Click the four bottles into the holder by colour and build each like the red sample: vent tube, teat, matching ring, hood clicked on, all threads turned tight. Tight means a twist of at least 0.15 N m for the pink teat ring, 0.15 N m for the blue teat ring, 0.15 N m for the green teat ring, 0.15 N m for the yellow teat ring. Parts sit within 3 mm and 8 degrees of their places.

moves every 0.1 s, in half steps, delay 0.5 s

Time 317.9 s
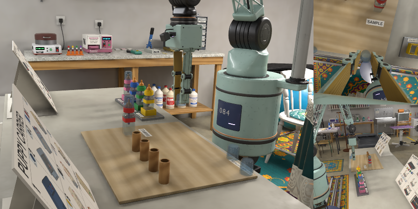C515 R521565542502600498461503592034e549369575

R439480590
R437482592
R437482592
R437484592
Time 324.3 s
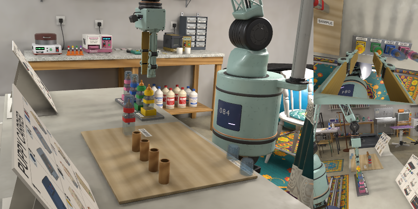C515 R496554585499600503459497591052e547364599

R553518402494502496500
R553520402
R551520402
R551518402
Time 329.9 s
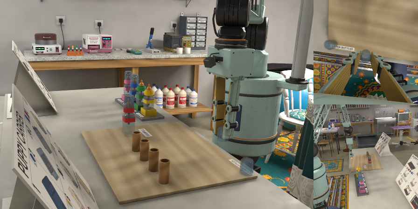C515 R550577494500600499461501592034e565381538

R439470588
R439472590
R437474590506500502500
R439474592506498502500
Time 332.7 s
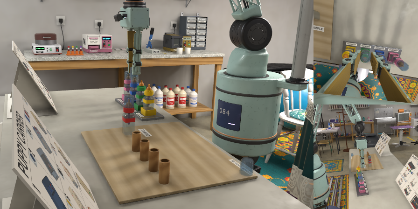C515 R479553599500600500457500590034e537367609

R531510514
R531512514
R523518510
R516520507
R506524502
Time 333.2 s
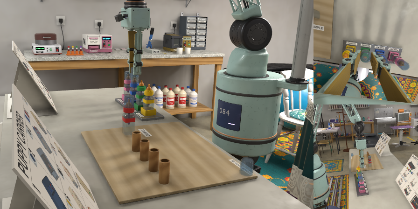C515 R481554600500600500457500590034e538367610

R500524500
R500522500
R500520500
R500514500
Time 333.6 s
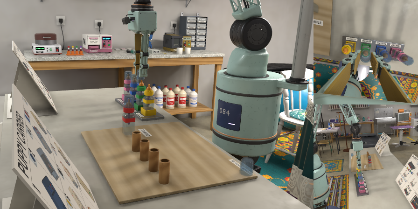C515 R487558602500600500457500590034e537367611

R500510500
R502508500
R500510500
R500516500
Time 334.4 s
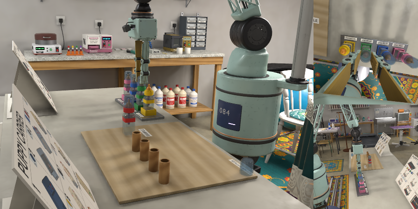C515 R487564602501600500457500590034e530370609

hold
hold
R500508500
R500502500500500500514
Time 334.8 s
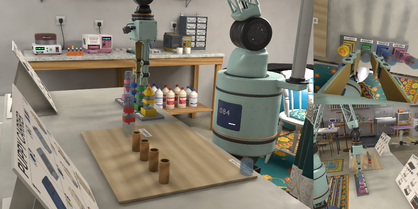C515 R487565602500600500457500590034e529371609

hold
hold
R498500500
hold
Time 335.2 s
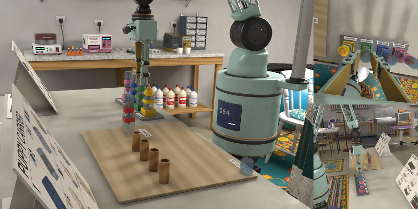C515 R487565602500600500457500590034e529371609

hold
hold
R500482500
R502464498500500500504
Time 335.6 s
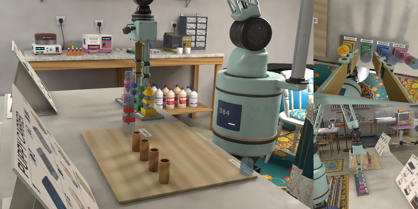C515 R487565602500600500457500590048e529371609

R509450483
R517450463
R531462434
R543480413
R546496399
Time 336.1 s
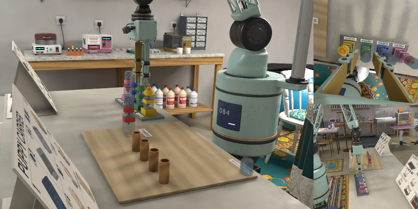C515 R486563602500600500457500590048e533369610

R548502397498502498500
R548506397
R550510395
R550512397
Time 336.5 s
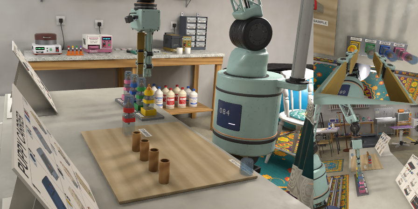C515 R493553590499600501458498591052e546364604

R548512397
R548514397492502497500
R550516397
R550518399
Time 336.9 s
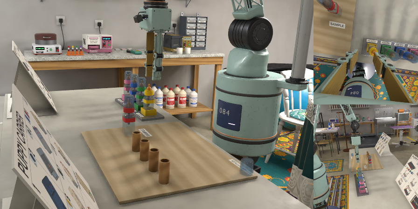C515 R503554568499600503458497591052e550364592

R548518399494500496500
R548518397
R550518399494502496500
R548518397
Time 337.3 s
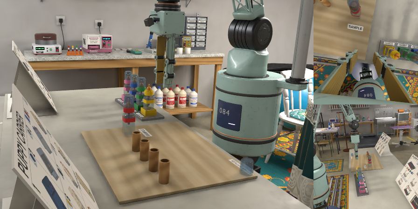C515 R512556549498600503459497591052e554366579

R548520399
R548520397
R550520397
R550520397496502498500
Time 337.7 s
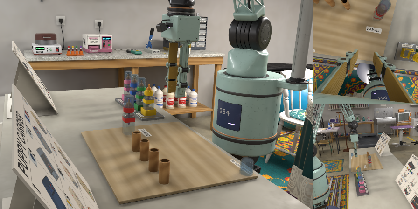C515 R523560525498600502460497592052e557370564

R548522397
R548522397
R548522399
R548522397
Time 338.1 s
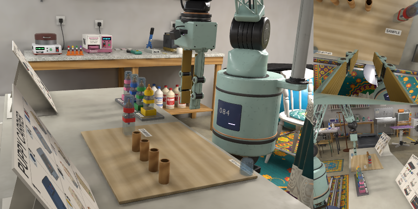C515 R532563506499600502460497592052e561375550

R548522399494502498500
R546520401
R543518409
R533514428
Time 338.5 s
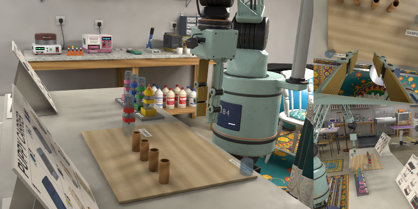C515 R543568482498600503461497592052e567382535

R522510451
R512506475
R505504486
hold
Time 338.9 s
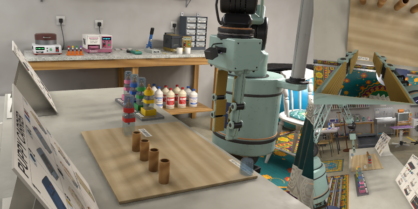C515 R553572461499600502462497592052e573390523

hold
hold
R510508503
R519518507
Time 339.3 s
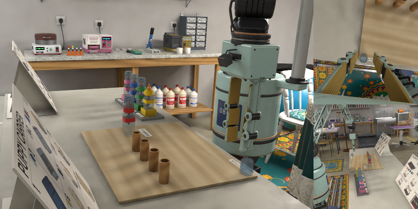C515 R556573454499600501462499592052e574392519

R533532513
R537542515
R527552510
R510556503
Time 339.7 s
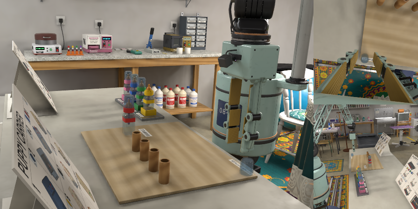C515 R556573454500600500462500592052e574392519

R502546500500500498500
R502530500
R500514502
R500508502
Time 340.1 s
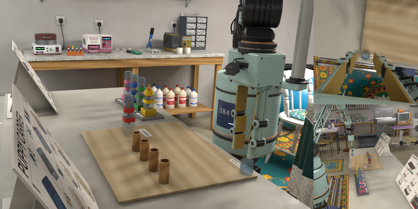C515 R564582457499600500462499592052e577396514

R500504500
hold
hold
R500500500500500500460
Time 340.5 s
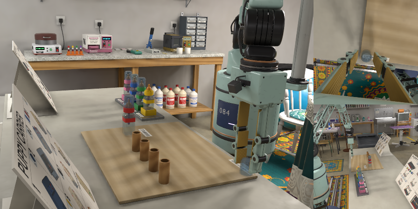C515 R564589457500600501462499592052e576400509

R500500500500500500460
R500500500500500500460
R500500500500500500460
R500500500500500500490
R500500500500500500490
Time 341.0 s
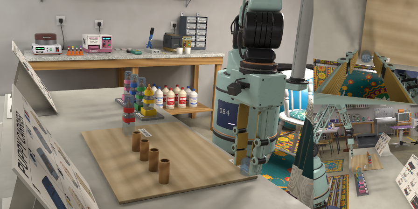C515 R564590457500600500462500592052e576401509

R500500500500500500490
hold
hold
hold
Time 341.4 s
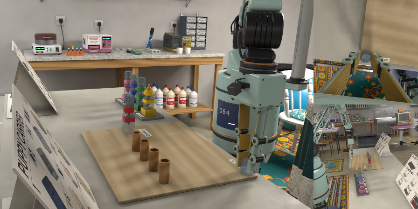C515 R564590457500600500462500592034e576401509

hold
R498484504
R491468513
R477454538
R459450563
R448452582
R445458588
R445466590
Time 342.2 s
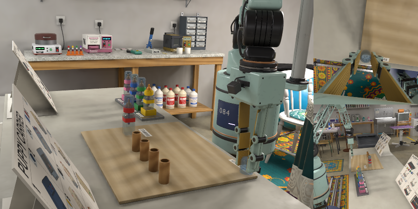C515 R563587458500600500462500592035e576398512

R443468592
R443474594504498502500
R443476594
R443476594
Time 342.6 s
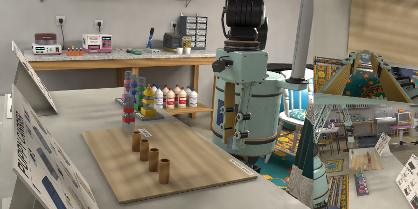C515 R553577474500600498462502592035e570387527

R441478594
R441480594506498500500
R441480594
R441480594
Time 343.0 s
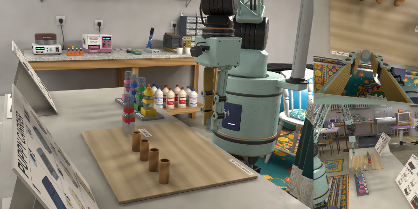C515 R540570496500600498461502592034e563380541

R441482596
R441482596
R443482594
R441482594506498504500
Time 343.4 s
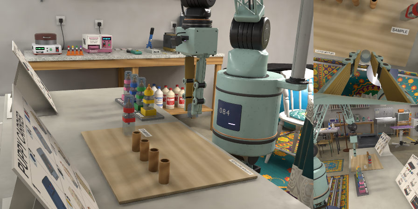C515 R528566514501600498460502592034e556374556

R441484596
R441484596
R441484596
R441484596506498502500
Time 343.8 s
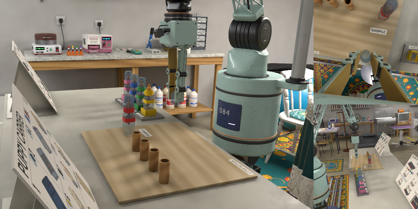C515 R516562534501600498460503592034e550370571

R441484596
R441484592
R445484586
R459488567
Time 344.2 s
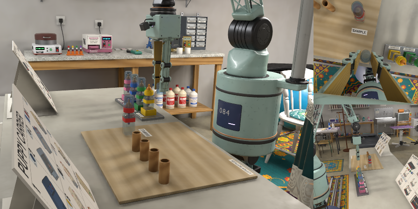C515 R503558554501600498459502591034e546367585

R472492546
R482496523
R491498509
hold
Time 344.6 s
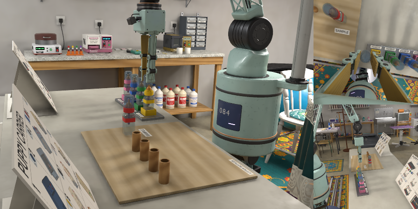C515 R491555574501600498458503591034e543366597

hold
R500500500
hold
hold
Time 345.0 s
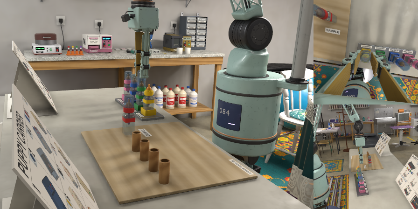C515 R487553580500600500458500591034e542366600

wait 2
R512502505
R523506512
R531510514
R531512514500500498500
R523516512
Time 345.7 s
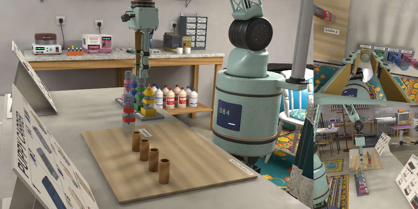C515 R487553581500600500458500591034e542366600

R514520507
R506524502
R502526500
R500524500
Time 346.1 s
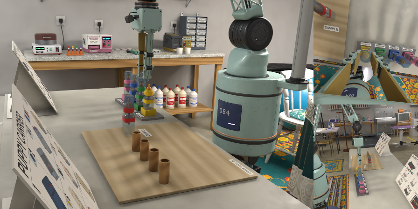C515 R493555583499600500458500591034e544365601

R500518500
R500514500
R500510500
R500508500
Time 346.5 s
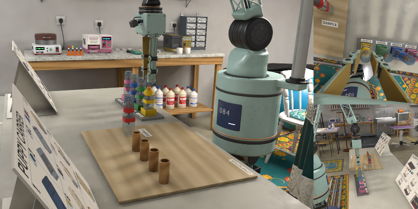C515 R495560584501600500458500591034e539367599

R500508500
R500510500
R500512500
R500512500
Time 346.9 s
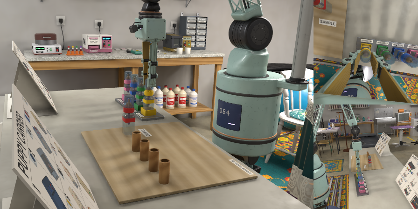C515 R495564584500600500458500591034e535369598

R500516500
hold
hold
R500508500
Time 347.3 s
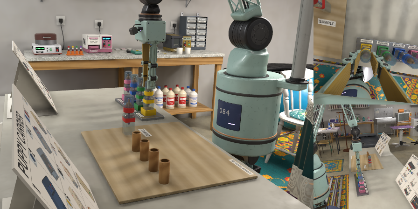C515 R495565584500600500458500591034e534370598

R500502500500500500514
hold
R500500500
hold
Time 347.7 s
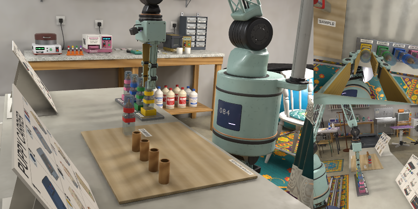C515 R495565584500600500458500591034e534370598

hold
hold
hold
hold
R498488500
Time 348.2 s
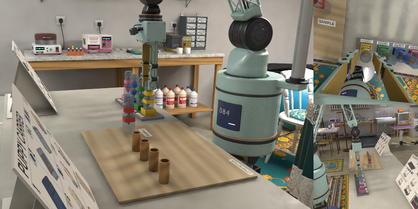C515 R495565584500600500458500591048e534370598

R500474500
R500450500
R496434498500500500540
R484424493500500500540
R471426488500500498540
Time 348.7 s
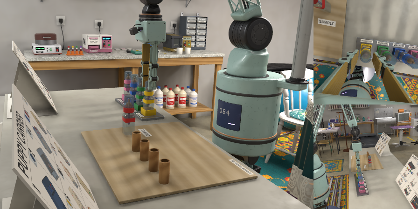C515 R495564584500600500458500591048e535369598

R463434483500500498536
R461444481
R469460486
R479476490
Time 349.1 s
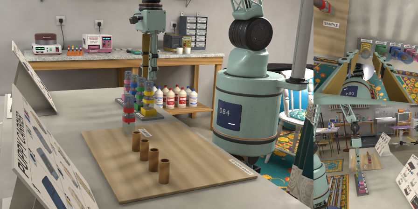C515 R494551584499600500458500591055e548363603

R490488495
R494496498
hold
hold
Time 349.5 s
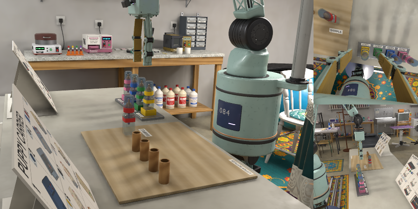C515 R486539580500600500458500591090e554361604

hold
hold
hold
hold
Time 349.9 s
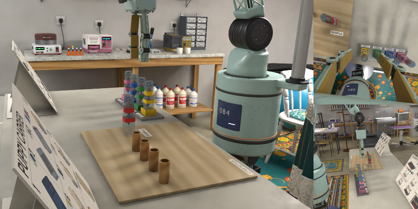C515 R485537580500600500458500591090e555361605

hold
hold
hold
hold
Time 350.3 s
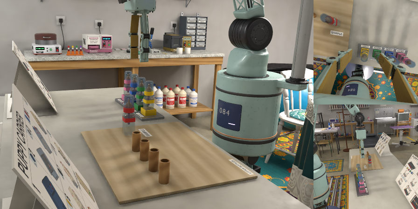C515 R485537580500600500458500591090e555361605

hold
hold
hold
